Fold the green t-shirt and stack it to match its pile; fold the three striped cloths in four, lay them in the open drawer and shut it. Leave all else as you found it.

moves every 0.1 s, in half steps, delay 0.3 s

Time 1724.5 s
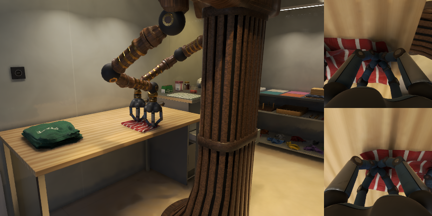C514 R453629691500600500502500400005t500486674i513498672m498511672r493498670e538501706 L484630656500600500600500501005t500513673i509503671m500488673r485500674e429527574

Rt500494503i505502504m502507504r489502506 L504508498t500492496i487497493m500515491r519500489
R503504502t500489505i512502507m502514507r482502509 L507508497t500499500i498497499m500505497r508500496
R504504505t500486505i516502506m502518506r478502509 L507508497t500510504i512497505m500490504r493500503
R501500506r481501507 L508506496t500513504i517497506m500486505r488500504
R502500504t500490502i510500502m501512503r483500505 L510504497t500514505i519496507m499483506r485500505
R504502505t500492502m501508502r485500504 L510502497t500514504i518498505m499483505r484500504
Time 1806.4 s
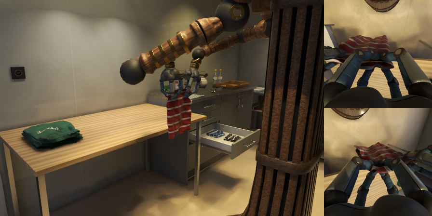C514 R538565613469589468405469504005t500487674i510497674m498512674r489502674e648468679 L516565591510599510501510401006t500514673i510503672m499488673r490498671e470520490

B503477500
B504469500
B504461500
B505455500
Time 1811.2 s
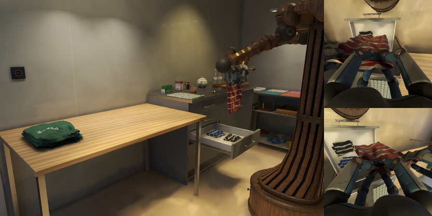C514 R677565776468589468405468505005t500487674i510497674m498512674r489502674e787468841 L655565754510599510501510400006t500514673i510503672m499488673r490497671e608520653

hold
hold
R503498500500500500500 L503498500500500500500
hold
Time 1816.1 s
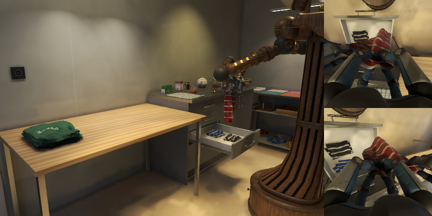C514 R669594772469590469405469504005t500487674i510496674m498511674r489502674e778494840 L650586753507599507501507400006t500514673i510504672m499488673r489498671e605535653

R501534498e497540500 L501536498e500538503
R501536498e497542500 L501538498e500538503
R501538498e496542499 L501536498e500540503
R501540498e496542499 L501536498e500540503
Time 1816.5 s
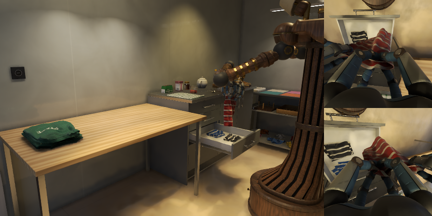C514 R669603772469590469405469504005t500487674i510496674m498511674r489502674e777503840 L650595753507599507501507400006t500514673i510504672m499488673r489498671e605544653

R501538498e497544500 L501538498e500540503
R501538498e498544499 L501540498e499540502
R501540498e497544500 L501540498e499542502
R501540498e497544500 L501540498e500542503
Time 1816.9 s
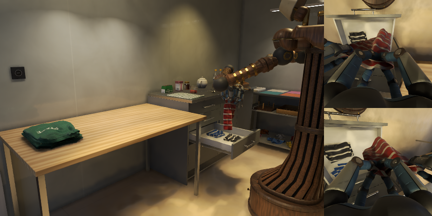C514 R669611772469590469405469504005t500487674i510496674m498511674r489502674e777511840 L650603753507599507501507400006t500514673i510504672m499488673r489498671e605553653

R501538498e498544499 L501538498e500542503
R501540498e498544499 L501540498e502542501
R504538498e497542500 L501536498e502540501
R501536498e497538500 L501534498e499536502
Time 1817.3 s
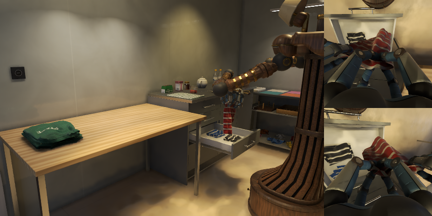C514 R669620772469590469405469504005t500487674i510496674m498511674r489502674e777521840 L650612753507599507501507400006t500514673i510504672m499488673r489498671e605562653

R501530498e497536500 L502530497e498534503
R501522498e497530500 L501522498e497530505
R501512498 L501512498e499518504
hold
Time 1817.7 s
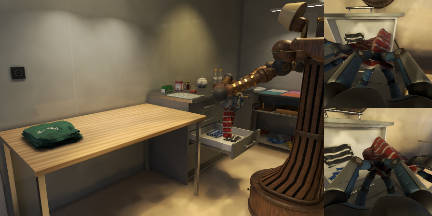C514 R669630772469590469405469504005t500487674i510496674m498511674r489502674e777530840 L650622753507599507501507400006t500514673i510504672m499488673r489498671e605571653

hold
L501500498
hold
hold
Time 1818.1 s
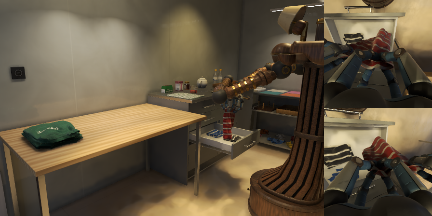C514 R669632772469590469405469504005t500487674i510496674m498511674r489502674e778533840 L650624753507599507501507400006t500514673i510504672m499488673r489498671e605575654

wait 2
R494516505495500494500 L492516504495500494500
R486534512488500489500 L485534511488500489500
R481544516488500486500 L480542515488500486500
R480542518488500486500 L480542515489500487500
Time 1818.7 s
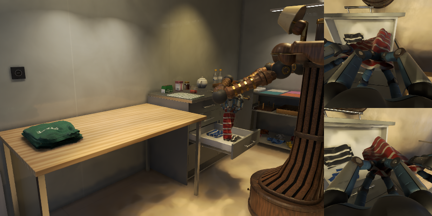C514 R669632772469590469405469504005t500487674i510496674m498511674r489502674e777533840 L650624753507599507501507400006t500514673i510504672m499488673r489498671e605575654

R482540514488500486500 L482540512489500487500t500480486
R486536512491500489500e471538489 L485536511488500489500
R493522507495500494500e479522492 L490520507
Re491510496 L497504500498500499500i472496477
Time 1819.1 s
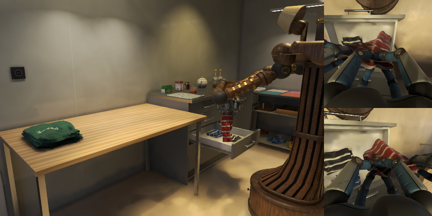C514 R665641775478589460402479506005t500487674i510496674m498511674r489502674e772542839 L646633756517599498502498400006t500514673i510504672m499488673r489498671e607578657

hold
hold
hold
hold
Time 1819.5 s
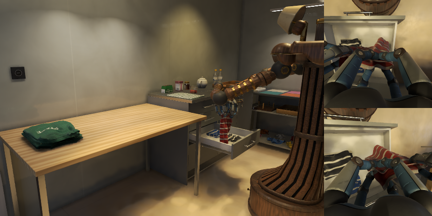C514 R663646777483588455401485507005t500487674i510496674m498511674r489502674e769547837 L644638757522597493501492400006t500514673i510504672m499488673r489498671e608579660

R500500500
L498498499
hold
hold
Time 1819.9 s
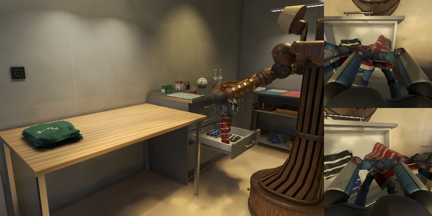C514 R663646777483588456401485507005t500487674i510496674m498511674r489502674e769547837 L644638757522597493501492400006t500514673i510504672m499488673r489498671e608579660

hold
R502498501
R502504501498500499500 L500504500498500499500
R500514500495500497500 L499514502496500495500
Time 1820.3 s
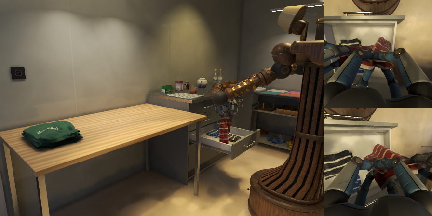C514 R663646777483588456401485507005t500487674i510496674m498511674r489502674e769547837 L643638757522597493501492400006t500514673i510504672m499488673r489498671e608579660

R499524502493500493500 L498522503493500493500
R499526502491500491500 L495526504491498491500
R499526502491500491500e478526489 L495526504491500491500
R500526500491500491500 L495524504493500493500e505502521
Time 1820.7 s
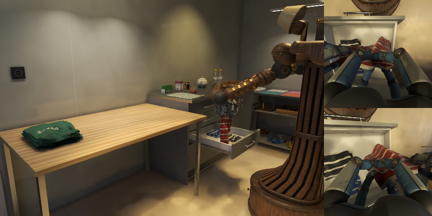C514 R663647777484587454401486507005t500487674i510496674m498511674r489502674e768549837 L643639757524597491501491400006t500514673i510504672m499488673r489498671e608580661

R497524505495500494500 L493522507495500494500e503498520
R490522510 L485522514500500497500
R484520516503500502500 L480520518503500502500
R482518519505500503500 L479518519504500505500
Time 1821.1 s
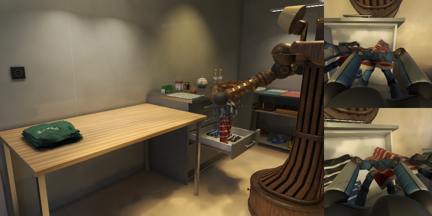C514 R663654778490585448401493508005t500487674i510496674m498511674r489502674e765555835 L642646758530594485501484401006t500514673i510504672m499488673r489498671e610581665

R482518519505500503500 L481518521504500505500
R482520519505500503500 L478520521505498503500
R480520518 L478520521505500503500
R480518518504502505500e481510492 L479520519504500505500
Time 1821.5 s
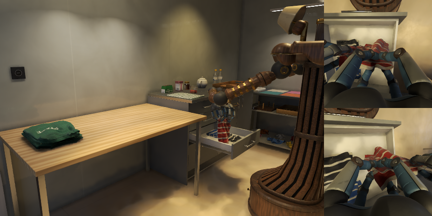C514 R659658781490585449401493508005t500487674i510496674m498511674r489502674e762558833 L638651762530594485500484401006t500514673i510504672m499488673r489498671e611581668

R482518519505500506500 L479518519504500505500
R483518520505500506500 L480516518505500506500
R483518517507500507500 L480516518507500507500
R483516517509500509500 L482518519510500507500
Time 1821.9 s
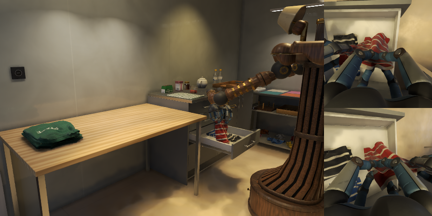C514 R655663785489586450401492508005t500487674i510496674m498511674r489502674e759561831 L634655767528595487501486401006t500514673i510504672m499488673r489498671e612581672

R482516519507502507500 L483518517509500509500e501498506
R482518519508502506500 L481516516509500509500
R482518519510500507500 L480516518509500509500
R482518519509500509500 L480518518507498507500
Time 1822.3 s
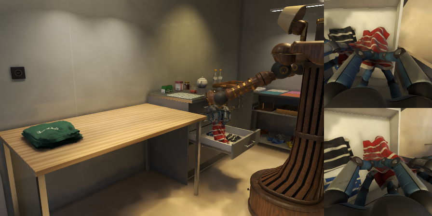C514 R651667789484587454401486507005t500487674i510496674m498511674r489502674e757563830 L629659771524597491501490400006t500514673i510504672m499488673r489498671e613582674

R483518517507500507500e487510491 L482516519507498507500
R481518516507500507500e483510490 L480516518509500509500
R484514516507500507500e489510492 L484514513508500506500
R494506508 L493506507
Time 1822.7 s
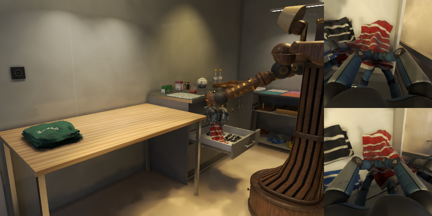C514 R646672795479589460402480506005t500487674i510496674m498511674r489502674e755565829 L624665776518598497502497400006t500514673i510504672m499488673r489498671e613582675

L500498500502500501500
R503498500
L501498498
hold
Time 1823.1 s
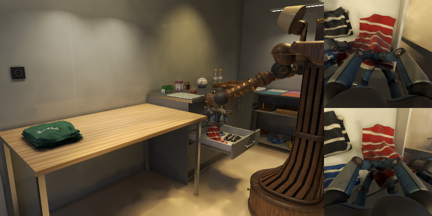C514 R642675798475590463403475505005t500487674i510496674m498511674r489502674e754566828 L620668780514599501502501400006t500514673i510504672m499488673r489498671e614583675

R498494503502500501500 L496494502502500501500
R493488507505500503500 L493490507504500505500
R489484509507500507500 L490486510507500507500
R489484512507500507500 L490486510507500507500
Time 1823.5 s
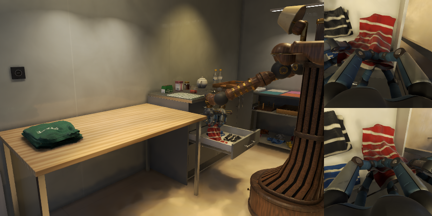C514 R642675798475590463403475505005t500487674i510496674m498511674r489502674e754566828 L620668780514599502502501400006t500514673i510504672m499488673r489498671e614583675

R489484512505500506500 L489486509507500507500
R489484512505500506500 L489488509508500506500
R487484511507500507500 L491488509507500505500
R487482511507500507500 L491488509505500506500
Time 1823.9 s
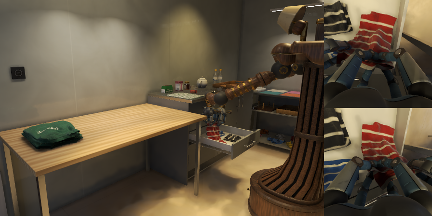C514 R640673800471590467404471504005t500487674i510496674m498511674r489502674e754564829 L618666782509599505502505400006t500514673i510504672m499488673r489498671e613582675

R490484510505500506500 L490486510507500507500
R490484510507500507500e494490501 L490488510507500507500e494492501
R487484511507500507500e492488501 L490488510507500507500
R487486511507500507500 L491488509508500506500
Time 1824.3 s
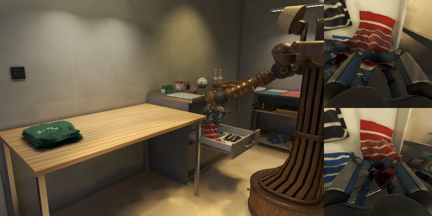C514 R636669803467590471406466502005t500487674i510496674m498511674r489502674e755562829 L615663785504599510502510401006t500514673i510504672m499488673r489498671e612581674

R490488510507500507500 L493490507507500507500
R490488510507502507500 L491490506507500507500
R490486510507500507500 L491490509507500507500
R487486511507500507500 L491490509507500507500
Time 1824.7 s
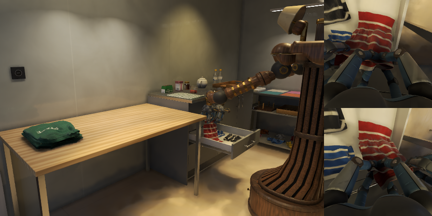C514 R633667806462589476408461501005t500487674i510496674m498511674r489502674e754559830 L612661788499599516501516401006t500514673i510504672m499488673r489498671e611580673

R487486511507500507500 L493490507507500507500
R490488510507500507500 L490490507507500507500
R489488512507500507500 L491490509508500506500
R490486510507500507500e490492500 L493490510508500506500
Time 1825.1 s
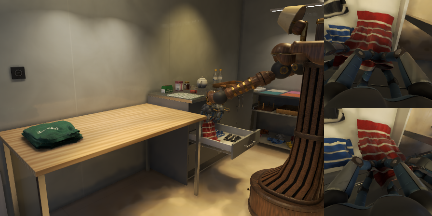C514 R630664809457588480410456499005t500487674i510496674m498511674r489502674e755557831 L610659790494598520500520402006t500514673i510504672m499488673r489498671e611580671

R494490505 L497492505505500506500
hold
R500498500502500501500
hold
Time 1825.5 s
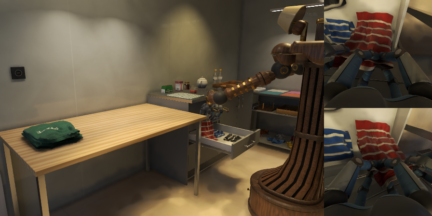C514 R627662812453587485413452496005t500487674i510496674m498511674r489502674e755555832 L608657792489596526499526403006t500514673i510504672m499488673r489498671e610580670

hold
hold
hold
hold
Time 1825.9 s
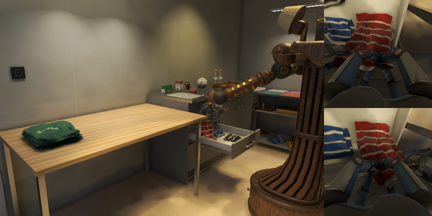C514 R627661813452586486413451496005t500487674i510496674m498511674r489502674e755554832 L607657792487596527498526404006t500514673i510504672m499488673r489498671e610580670

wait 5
R511478491498500499500 L510478490498500499500
R520458482495500497500 L518456481498500496500
R521448481496500495500 L521448478496500495500e488478496
R521450478496500495500 L521450481493500495500e487474501
R519452479496500495500 L520452482493500495500e489478502
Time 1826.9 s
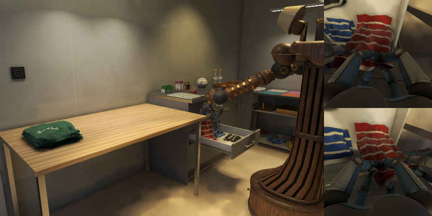C514 R628660812452587485413451496005t500487674i510496674m498511674r489502674e756553832 L608655792488596526498526403006t500514673i510504672m499488673r489498671e610580669

R522456479493500495500 L522456479495500494500e491484499
R531462470492500494500 L532464469493500493500e493488493
R543474457491500491500 L542474458491500491500
R548478453491500489500e515484506 L547478455490500490500
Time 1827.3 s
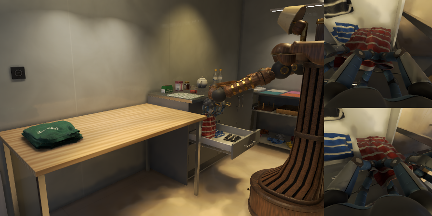C514 R632649807455588483411454497005t500487674i510496674m498511674r489502674e759546835 L613644787491597523499523403006t500514673i510504672m499488673r489498671e607575667

R548478453490498490500e515482506 L548480453490500490500
R546480452490498490500 L548482453490500490500
R546480452490500490500 L548482453490500490500
R548478453490500490500 L548480453489500487500
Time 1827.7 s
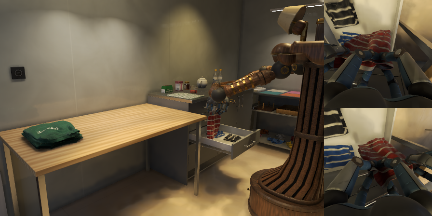C514 R642641798461589477408460501005t500487674i510496674m498511674r489502674e764541837 L623637777498599517501517401006t500514673i510504672m499488673r489498671e606574664

R546480456490498490500e510490503 L546482456490500490500e497498493
R527488472e500496500 L529490474492500494500
R509496491498500496500
hold
